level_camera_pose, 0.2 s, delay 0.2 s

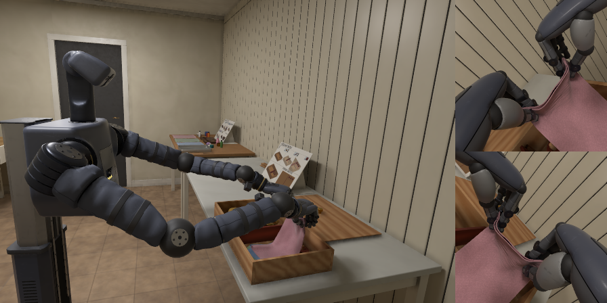R 281 435 880, 30 89 33, 60 -45 66, 0, tips 14 39 123, 21 49 125, 4 48 126, -12 47 122, -28 49 109. L 254 435 969, 44 89 -11, -86 45 22, 0, tips 12 -43 125, 21 -53 126, 2 -52 128, -13 -47 121, -28 -49 109. Base. Camera 605, 1 21 98, 100 -4 0
R570609470530589533560455566000t500500500i500500500m500500500r500500500l500500500 L564609492544589489414545522000t500500500i500500500m500500500r500500500l500500500 B500500500

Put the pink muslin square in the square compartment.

R566614468530589534559455567000t506531484i497478488m501488494r500501500 L559614491544589489413545521000t506478492i499515494m502510495
